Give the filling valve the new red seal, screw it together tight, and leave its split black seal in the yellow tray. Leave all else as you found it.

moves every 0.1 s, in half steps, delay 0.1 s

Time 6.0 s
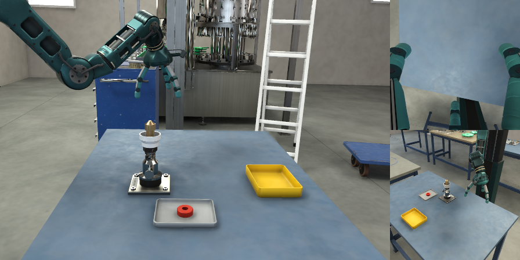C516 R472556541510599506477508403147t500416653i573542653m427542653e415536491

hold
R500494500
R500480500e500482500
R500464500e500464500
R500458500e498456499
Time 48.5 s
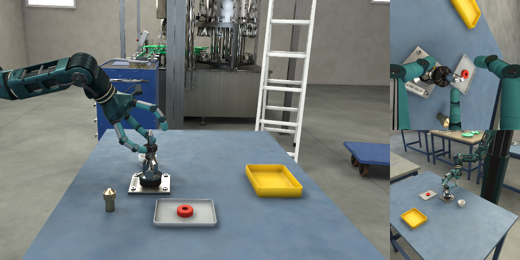C516 R473575460575564485515461409071t500456652i538522652m462522652e367537459

hold
hold
hold
Rt500508500m505497500
Rt500507501m504498501
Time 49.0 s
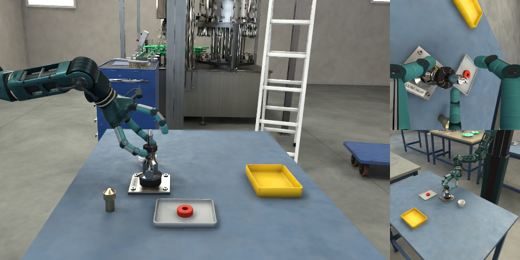C516 R473576460575564485515461409070t500458652i538522652m462522652e367537459

Rt500507501m504498501
Rt500508500m504498501
Rt500509500m505497501
Rt500507499m505497500
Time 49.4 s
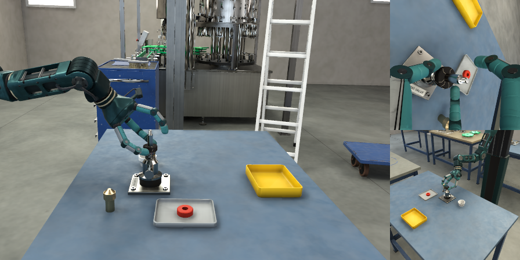C516 R473576460575564485515461409058t500469653i538522652m468519653e367537459

Rm506497500
Rt500503499m506496499
Rt500504499m506496499
Rt500505499m505497499
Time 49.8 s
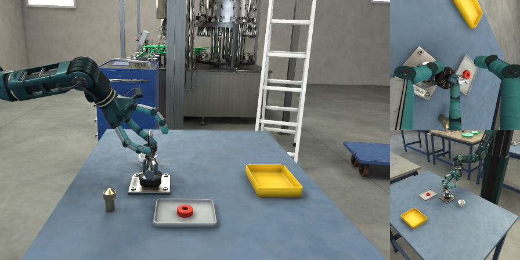C516 R473576461575564486515461409052t500472652i538522652m474515653e367537459

Rt500506499m506496499
hold
R498498499t500506499m507496498
R501488498t500506499m508495497
R501474498t500506498
R501456498
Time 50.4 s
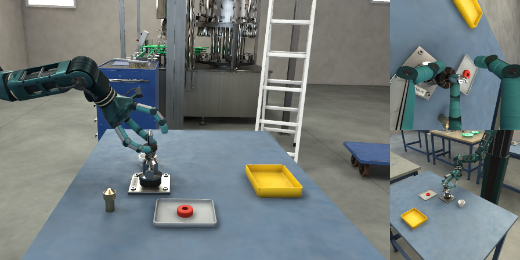C516 R473574461575564486516461409050t500473653i538522652m475515653e367537459

R500442500
R500434500
R500434500
R500446500
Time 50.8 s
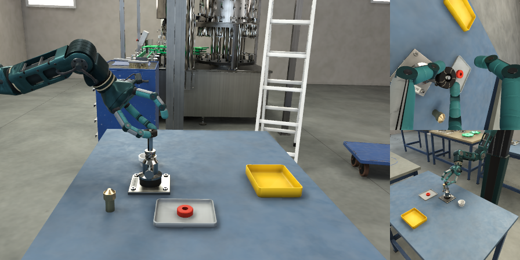C516 R473562461575564486515461409050t500473653i538522652m475515653e370536459

R500462500
R500480500
hold
hold
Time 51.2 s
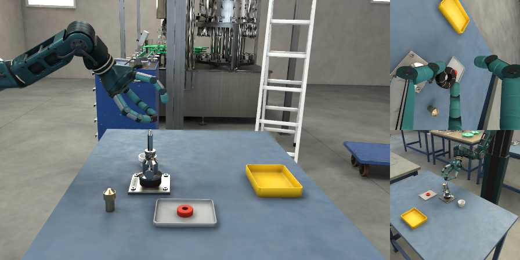C516 R473555460575564485515461409050t500473653i538522652m475515653e371535458

R500500500
hold
B505500500
B515500500
B527500499
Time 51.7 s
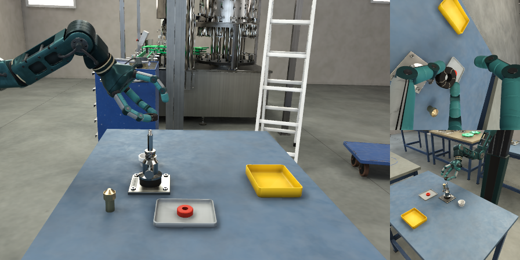C516 R474554461576564486516461409050t500473653i538522652m475515653e374535459

B537500497
B546500496
B553499496
B560499497
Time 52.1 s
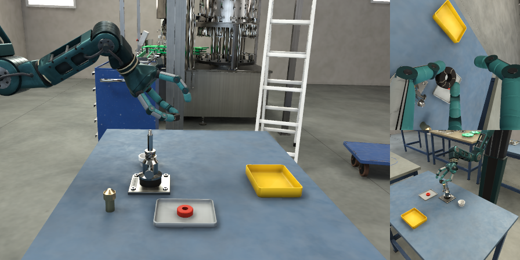C516 R494555464575564486516461409050t500473653i538522652m475515653e392535461

B565499499
B568500501
B569500500
B568500500
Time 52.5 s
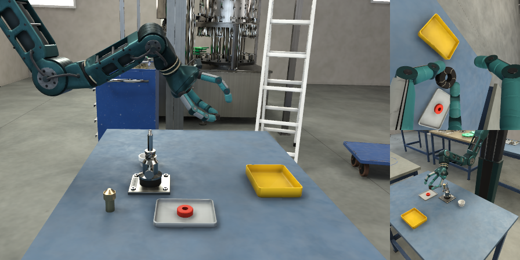C516 R522555467575564486516461409050t500473653i538522652m475515653e420535465

B566499499
B562499500
B557500501
B549500502
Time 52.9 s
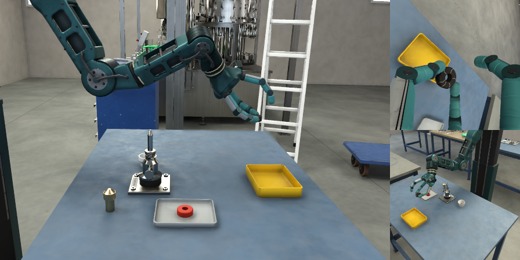C516 R549555470575564485515461409050t500473653i538522652m475515653e446535468

B540500501
B531500500
B521500500
B509500500
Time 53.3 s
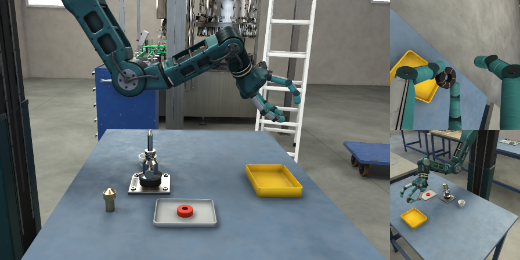C516 R563555472575564485516461409050t500473653i538522652m475515653e460535470

hold
hold
hold
hold
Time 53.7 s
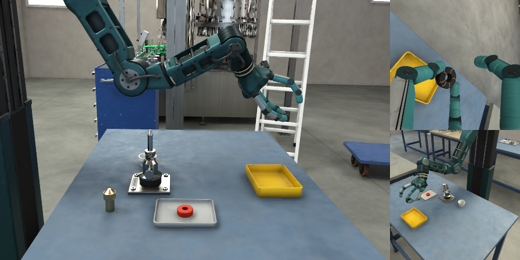C516 R562555472575564485515461409050t500473653i538522652m475515653e461535470

hold
hold
hold
hold
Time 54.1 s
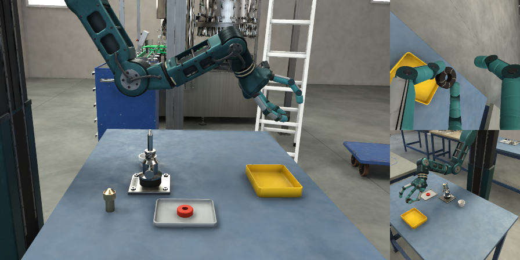C516 R563555472575564486515461409050t500473653i538522652m475515653e461535470

R498516496500496500500
R499540495500490500500
R501572491501484503500
R501594487501480503500
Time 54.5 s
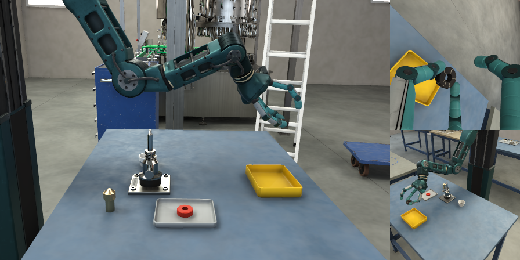C516 R562563471576565491522462410050t500473653i538522652m475515653e459536469

R500604484500476500500
R498602483500476500500
R498580487501482503500
R498554492501488503500
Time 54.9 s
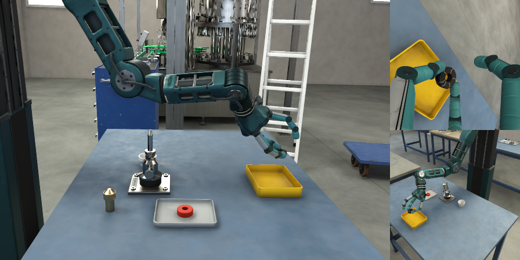C516 R562584468576565503536462415050t500473653i538522652m475515653e461535465

R499526497500494500500
hold
hold
hold
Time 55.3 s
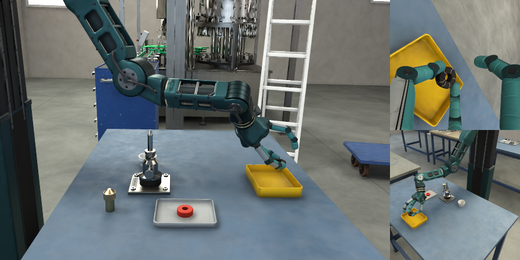C516 R562587468576565505538462416050t500473653i538522652m475515653e461534464

hold
R500520500
R500540500499498502500
R500552500
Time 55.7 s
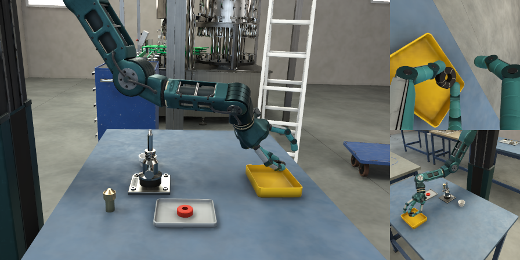C516 R562591468575566505539462416050t500473653i538522652m475515653e462534464

R500552500
R500544500
R498532499
hold
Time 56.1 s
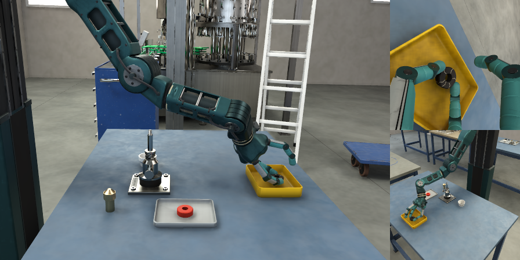C516 R562600468575566505539462416050t500473653i538522652m475515653e466531464

R500504500
hold
hold
R500498500t500500499m503499499
Rt500500499m501499500
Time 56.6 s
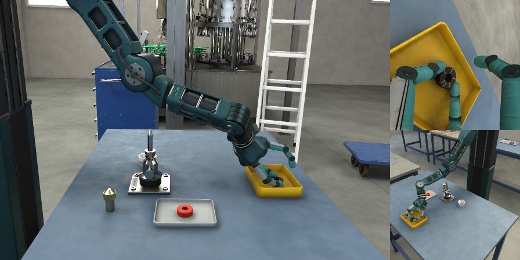C516 R562601468575566505539462416051t500472653i538522652m475515653e466531463

R498496499t500501500m499500500
R498494499t500500501i501501500m499501500
R500480500t500499500i502501500m498501500
R500464500t500498500i503502500m498501500
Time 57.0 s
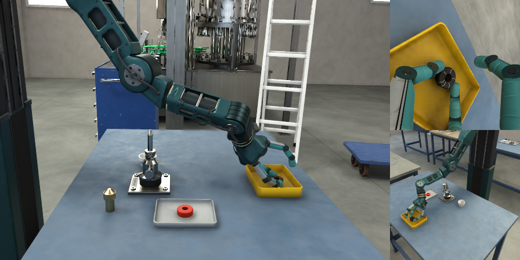C516 R562599468575566505539462416053t500471653i539523652m473516654e465532464

R494448499t500494499i505503500m495503499
R485442494500502500500t500492500i503502500m494503499
R464454481501506498500i501500500m496502499
R440472467501510498500t500497500i498499500
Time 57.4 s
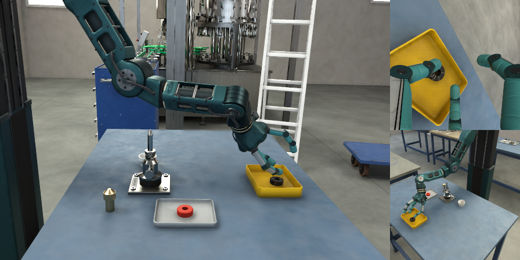C516 R559588466575566504538462415065t500463653i543525652m468519653e458536464

R420486455500512500500i496498500
R408492448500514500500i495497500
R400494446498514499500i495497500
R400496446499514497500i496498500
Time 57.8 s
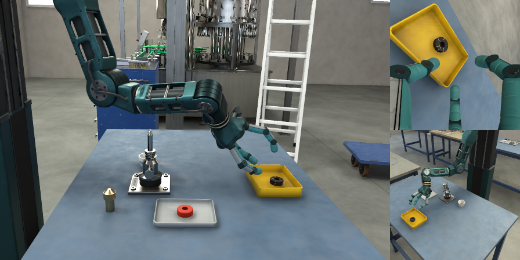C516 R540586455575566497529462412062t500462653i538522653m467519653e440543466

R401498447499516497500i496498500
R402500445500516500500i496498500
R402504445500514500500i496498500
R402506445500514500500
